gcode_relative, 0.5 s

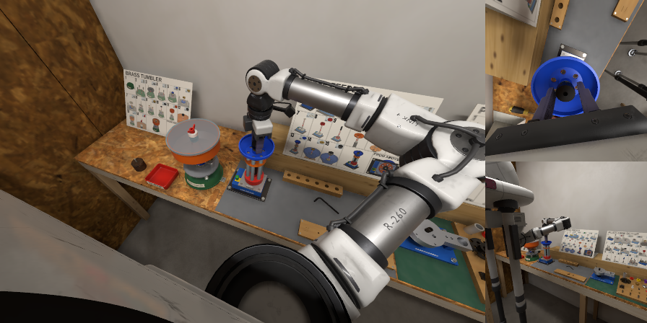R 653 142 244, 1 1 -100, -83 -56 -1, 42. Base. Camera 242 29 661, 60 24 -77, 37 -93 0

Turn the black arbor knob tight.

G91 G1 X0.2 Y-0.1 Z-0.5 A0.0 B0.2 C60.9 S41.4
